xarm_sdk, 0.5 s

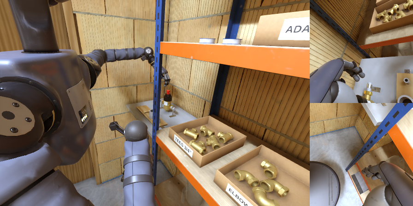R 259 1 902, -32 -21 -92, 55 75 -36, 96, tips 15 -12 123, 21 106 124, 4 106 125, -13 107 122, -28 104 102. L 451 516 1106, 0 0 -100, -85 53 0, 56, tips 15 -11 125, 24 -82 125, 6 -82 125, -10 -40 66, -22 -40 60. Base. Camera 271 -409 1374, 14 91 -40, 99 -14 3
right.set_servo_cartesian([258.5, 1.1, 901.9, -158.6, -7.0, 141.3])
right.set_gripper_position(850)
right.move_thumb(15.0, -12.0, 123.1)
right.move_index(21.1, 105.6, 124.2)
right.move_middle(4.0, 106.3, 125.3)
right.move_ring(-12.5, 106.7, 121.6)
right.move_little(-28.2, 104.4, 102.2)
left.set_servo_cartesian([450.7, 515.7, 1106.4, 180.0, -0.2, -122.1])
left.set_gripper_position(494)
left.move_thumb(14.7, -11.4, 124.5)
left.move_index(23.7, -82.2, 125.1)
left.move_middle(6.4, -82.2, 124.8)
left.move_ring(-9.9, -39.9, 65.9)
left.move_little(-21.6, -39.5, 59.5)
base.move(0.0, 0.0, 0.0)

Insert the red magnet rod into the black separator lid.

finish()
